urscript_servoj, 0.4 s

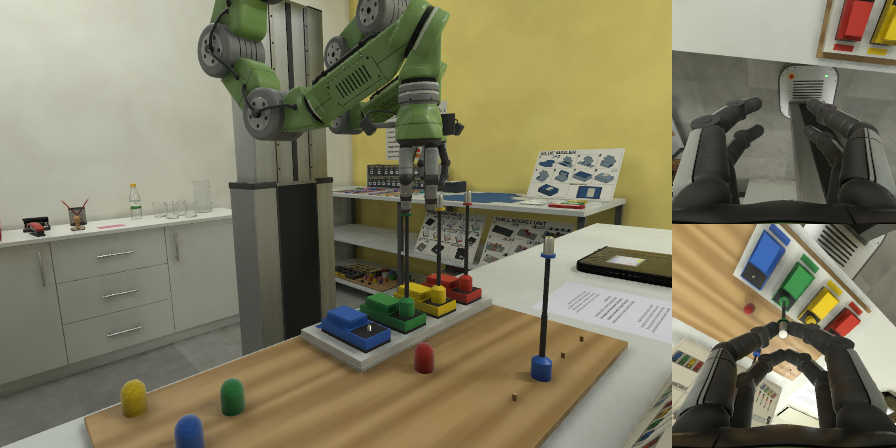R joints -9 -30 59 86 117 152 3, 398 -148 984, 0 0 -100, -54 84 0, 6, tips 19 -11 146, 18 10 146, -18 5 146, -18 -4 146. L joints -8 -65 51 124 55 -141 150, 221 180 993, 0 0 -100, -4 -100 0, 49, tips 18 33 147, 18 -32 147, -18 -32 147, -18 32 147. Torso joints 833. Base. Camera 727 -676 1057, -68 71 -17, 72 69 -3
servoj([-0.1526, -0.5246, 1.0256, 1.4926, 2.0429, 2.6449, 0.0573]) # right
rq_move(244) # right
set_thumb([0.019, -0.011, 0.146]) # right
set_index([0.018, 0.010, 0.146]) # right
set_middle([-0.018, 0.005, 0.146]) # right
set_ring([-0.018, -0.004, 0.146]) # right
servoj([-0.1328, -1.1375, 0.8890, 2.1614, 0.9531, -2.4629, 2.6217]) # left
rq_move(155) # left
set_thumb([0.018, 0.033, 0.147]) # left
set_index([0.018, -0.032, 0.147]) # left
set_middle([-0.018, -0.032, 0.147]) # left
set_ring([-0.018, 0.032, 0.147]) # left
set_torso([0.833])
set_base([0.000, 0.000, 0.0000])

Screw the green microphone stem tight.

servoj([-0.1027, -0.5256, 1.0168, 1.5014, 2.0467, 2.6392, 0.9484]) # right
rq_move(255) # right
set_thumb([0.019, 0.009, 0.135]) # right
set_index([0.018, -0.019, 0.128]) # right
set_middle([-0.018, -0.025, 0.127]) # right
set_ring([-0.018, 0.026, 0.126]) # right
servoj([-0.1328, -1.1339, 0.8837, 2.1611, 0.9496, -2.4588, 2.6185]) # left
set_torso([0.834])
